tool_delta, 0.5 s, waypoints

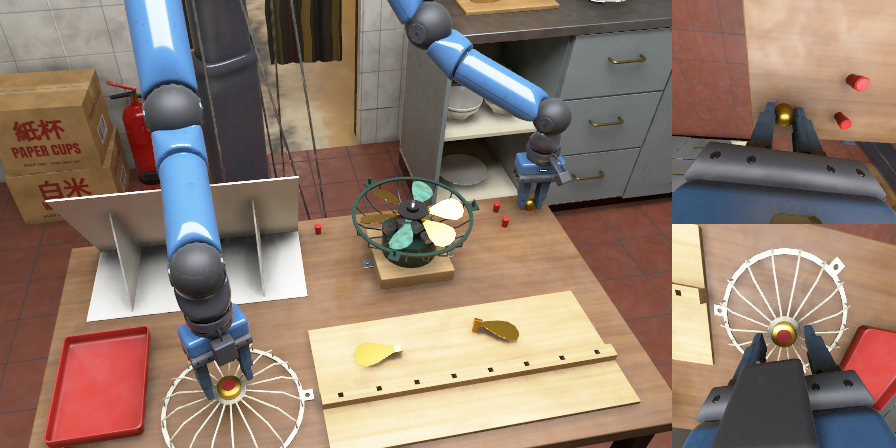R -180 820 552, 7 99 -12, -85 0 -52, 56. L 431 885 1061, 0 100 0, -100 0 -6, 27. Base. Camera 901, -1 67 75, 100 1 0

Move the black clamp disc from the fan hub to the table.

R500500500 L500500481500500500513 B500500500
